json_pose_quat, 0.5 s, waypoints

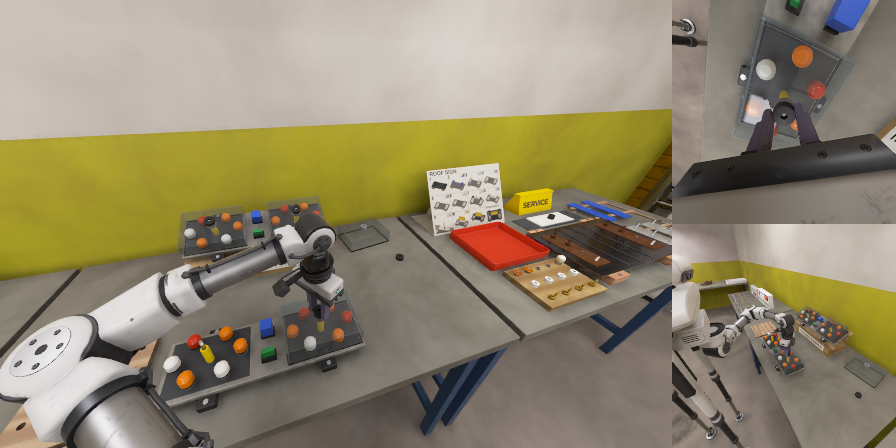R 605 -89 115, 0 0 -100, 82 57 0, 29. Base. Camera 256 -26 582, 81 -25 -53, -29 -96 0
{"arm": {"position": [0.605, -0.089, 0.115], "rotation": [0.002, 0.463, 0.886, 0.001], "gripper": 0.029}, "base": [0.000, 0.000, 0.000]}

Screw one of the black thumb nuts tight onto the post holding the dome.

{"arm": {"rotation": [0.002, 0.462, 0.887, 0.001], "gripper": 0.044}}
